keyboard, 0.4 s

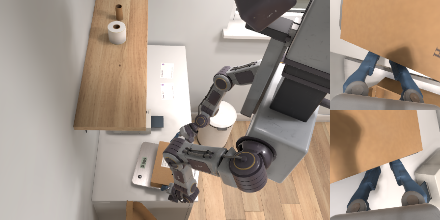R 122 1349 792, -67 67 -32, -73 -67 13, 16. L 79 1352 557, -47 79 39, 81 56 -15, 16. Base. Camera 2253, 4 80 59, 100 -5 0

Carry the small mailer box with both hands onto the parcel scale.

R> d3 r22 w15 L> a2 r22 s16
